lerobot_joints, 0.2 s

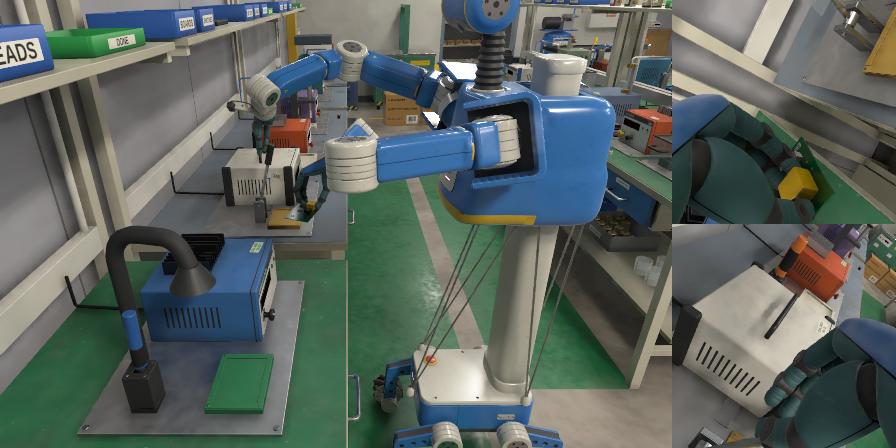R joints 103 44 -96 76 -97 103 -40, 661 -202 241, 14 0 -99, 0 -100 0, 10, tips 16 33 124, 21 59 126, 4 58 125. L joints 82 45 -78 129 41 -91 80, 493 25 160, 17 20 -96, -95 30 -11, 19, tips 15 -29 124, 22 -63 125, 4 -64 125. Torso joints 589. Base. Camera 396 1168 655, 3 -90 -44, -100 -2 -2
{"right_j1.pos": 103.0, "right_j2.pos": 44.4, "right_j3.pos": -96.4, "right_j4.pos": 76.1, "right_j5.pos": -97.2, "right_j6.pos": 102.5, "right_j7.pos": -39.9, "right_grip.pos": 11, "right_thumb_x.pos": 15.5, "right_thumb_y.pos": 33.4, "right_thumb_z.pos": 124.4, "right_index_x.pos": 21.0, "right_index_y.pos": 59.0, "right_index_z.pos": 125.6, "right_middle_x.pos": 3.7, "right_middle_y.pos": 58.2, "right_middle_z.pos": 125.4, "left_j1.pos": 81.7, "left_j2.pos": 45.3, "left_j3.pos": -78.4, "left_j4.pos": 128.7, "left_j5.pos": 41.3, "left_j6.pos": -91.2, "left_j7.pos": 80.2, "left_grip.pos": 20, "left_thumb_x.pos": 14.9, "left_thumb_y.pos": -29.1, "left_thumb_z.pos": 124.3, "left_index_x.pos": 21.5, "left_index_y.pos": -63.1, "left_index_z.pos": 124.9, "left_middle_x.pos": 4.2, "left_middle_y.pos": -63.7, "left_middle_z.pos": 125.3, "t1.pos": 588.5, "forward.pos": 0.0, "left.pos": 0.0, "turn_left.pos": 0.0}

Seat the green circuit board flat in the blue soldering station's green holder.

{"right_j1.pos": 103.0, "right_j2.pos": 44.4, "right_j3.pos": -96.4, "right_j4.pos": 76.1, "right_j5.pos": -97.2, "right_j6.pos": 102.6, "right_j7.pos": -39.9, "right_grip.pos": 2, "right_thumb_x.pos": 15.5, "right_thumb_y.pos": 37.8, "right_thumb_z.pos": 124.4, "right_index_x.pos": 21.0, "right_index_y.pos": 53.5, "right_index_z.pos": 125.6, "right_middle_x.pos": 3.7, "right_middle_y.pos": 53.2, "right_middle_z.pos": 125.4, "left_j1.pos": 79.2, "left_j2.pos": 56.3, "left_j3.pos": -76.5, "left_j4.pos": 134.7, "left_j5.pos": 42.6, "left_j6.pos": -88.9, "left_j7.pos": 77.9, "left_grip.pos": 5, "left_thumb_x.pos": 15.9, "left_thumb_y.pos": -41.6, "left_thumb_z.pos": 120.8, "left_index_x.pos": 21.2, "left_index_y.pos": -56.5, "left_index_z.pos": 122.9, "left_middle_x.pos": 4.3, "left_middle_y.pos": -59.9, "left_middle_z.pos": 123.8, "t1.pos": 588.2, "forward.pos": 0.0, "left.pos": 0.0, "turn_left.pos": 0.0}
